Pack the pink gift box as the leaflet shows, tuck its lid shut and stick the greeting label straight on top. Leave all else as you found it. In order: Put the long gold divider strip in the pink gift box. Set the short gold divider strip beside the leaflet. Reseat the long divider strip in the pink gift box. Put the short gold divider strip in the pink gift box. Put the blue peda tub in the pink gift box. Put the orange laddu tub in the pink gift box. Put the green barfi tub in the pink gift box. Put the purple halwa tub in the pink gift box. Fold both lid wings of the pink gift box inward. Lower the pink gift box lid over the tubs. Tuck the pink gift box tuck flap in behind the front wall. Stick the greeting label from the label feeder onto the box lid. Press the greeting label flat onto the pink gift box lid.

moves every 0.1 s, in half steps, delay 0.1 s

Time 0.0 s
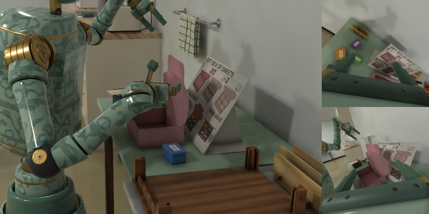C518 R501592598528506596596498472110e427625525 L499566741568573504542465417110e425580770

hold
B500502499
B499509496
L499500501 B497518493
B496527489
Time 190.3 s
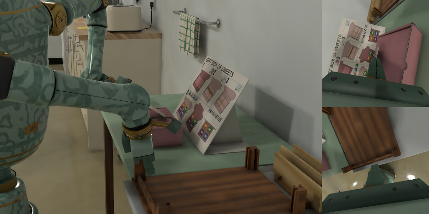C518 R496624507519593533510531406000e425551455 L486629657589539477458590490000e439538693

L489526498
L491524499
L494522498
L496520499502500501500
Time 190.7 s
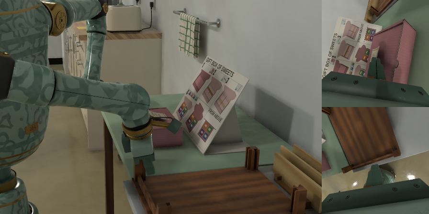C518 R496624507519593533510531406000e425551455 L485634657589539477458590490000e439544694

L496520499
L496518499500500500514
hold
L500498500
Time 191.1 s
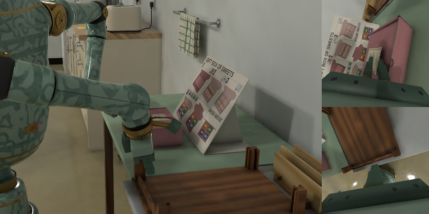C518 R496624507519593533510531406000e425551455 L484638657589539477458590490014e439547694

L500494500
L500492500
hold
L496496499
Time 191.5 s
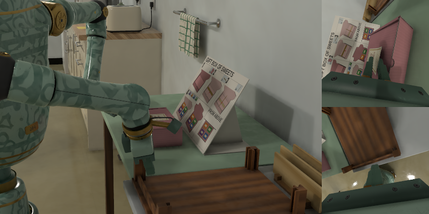C518 R496624507519593533510531406000e425551455 L484637657589539477458590490014e439546694

L485498497
L473498494499500502495
L468496493499500504500
L471492493498500506497
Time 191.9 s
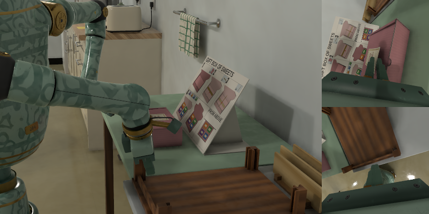C518 R496624508519593533510531406000e425551455 L480636656588541477456589490008e438545694

L479486495495500514500
L483480496494500523500
L489474495494502527500
L489474495491502528500
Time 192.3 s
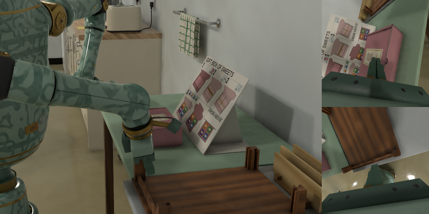C518 R496624508519593533510531406000e425551455 L476633655583550476446583487001e439539693

L491478496492502523500
L494486498494502515500
L497492498499500509500
hold
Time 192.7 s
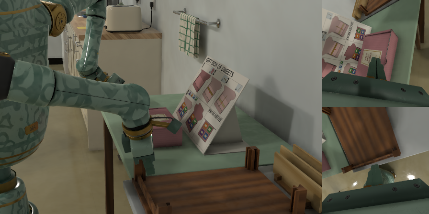C518 R496624507519593533510531406000e425551455 L475629655574561472434574484001e440526691

L500500500500500500500
L499500502
hold
hold
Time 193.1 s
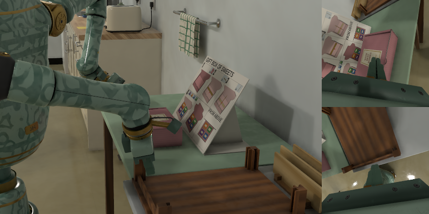C518 R496624508519593533510531406000e425551455 L475629655574561472434573484001e440526691

hold
L514508500498500506500
L528518502497500512500
L539524502494500515500
L541524504493500517500
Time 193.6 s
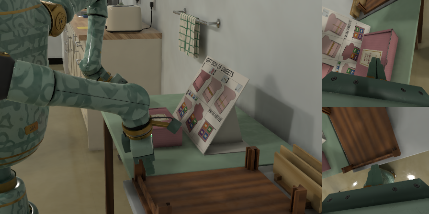C518 R496624507519593533510531406000e425551455 L478632655571564471430569483001e441526691

L541524504495500518500
L535524502496500517500
L522522500498500511500
L509518501
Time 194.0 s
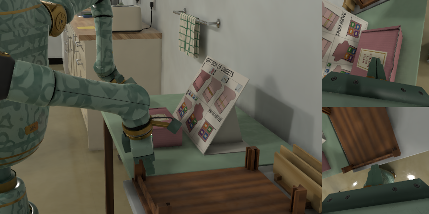C518 R496624507519593533510531406000e425551455 L487637655563571469422560481001e442528691

L503516502499500502500
L500516500
L500512500
hold
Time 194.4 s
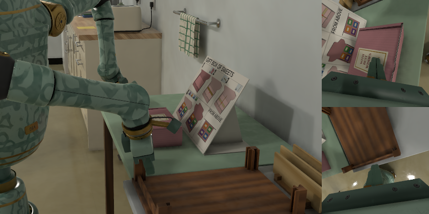C518 R495624507519593533510531406000e425551455 L487640656562572468422559480000e442531691

hold
L506496502
L515482503
L533482508
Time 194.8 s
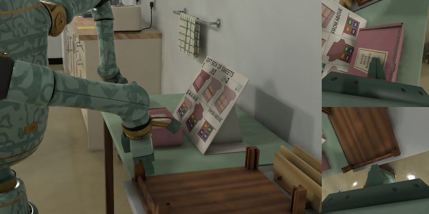C518 R496624507519593533510531406000e425551455 L488639656562572468421559481001e442529691

L542490509
L538500509
L524508507
L509514504
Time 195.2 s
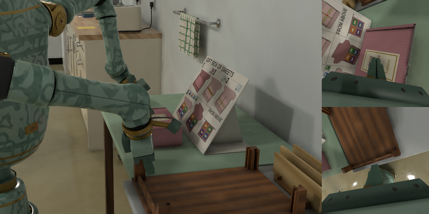C518 R496624507519593533510531406000e425551455 L495638657562572468421559481001e442530691

L502516501
hold
L502506501
L506494502
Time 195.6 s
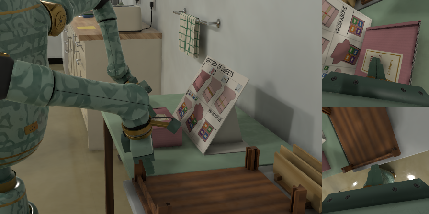C518 R495624507519593533510531406000e425551455 L496640658562572468422559481000e442532691

L515484503
L533482508500500500497
L543490512
L535502509
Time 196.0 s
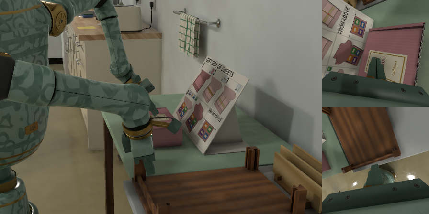C518 R496624507519593533510531406000e425551455 L501637659562572468421559481000e442531691

L523508506
L509514501
L502516501
hold
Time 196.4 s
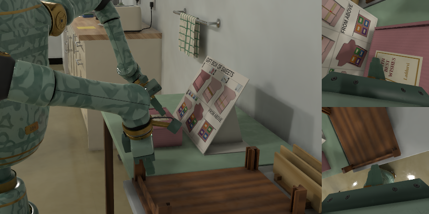C518 R496624508519593533510531406000e425551455 L505639660562572468421559481000e442534692

L499508502
hold
hold
R502500501500500500540 L500486500
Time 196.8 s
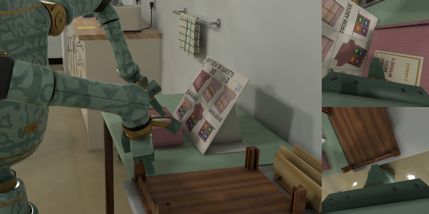C518 R496624507519593533510531406000e425551455 L505639660562572468422559480000e442535692

R502500501500500500540 L500462500502500501540
R500498500500500500540 L493436496500500500540
R497498498500500500540 L481426489500500500540
L463418483500500500540
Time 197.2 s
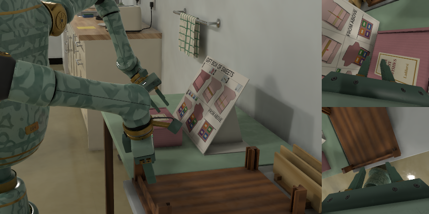C518 R496624507519593533510531406081e425551455 L504629659562572469422559481040e441523689

L452412478500500500540e472404474
L449410475e462406470
L451418476
L460434480
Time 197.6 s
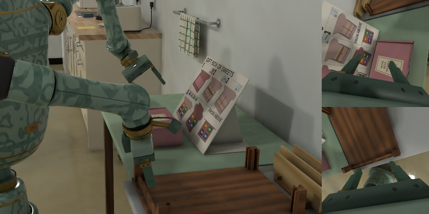C518 R496624507518593533510531406080e425551455 L495612655562572469422559481080e437507685

L474454485
L486478493
hold
L498500499
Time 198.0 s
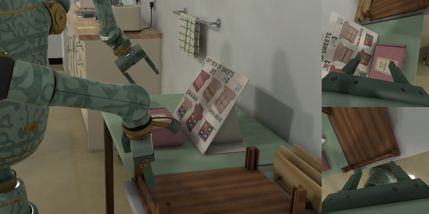C518 R496624507518593533510531406080e425551455 L490604653562572469422559481080e431497680

hold
hold
hold
hold
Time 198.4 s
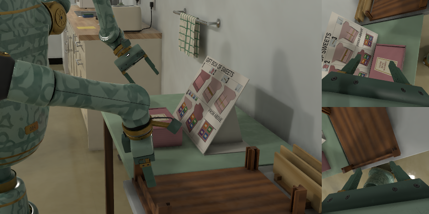C518 R496624507518593533510531406080e425551455 L490604653562572469422559481080e431497680

hold
hold
hold
hold
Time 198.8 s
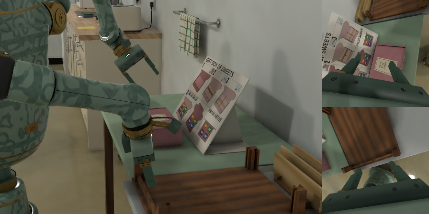C518 R496624507518593533510531406080e425551455 L490604653562572469422559481080e431497680

done
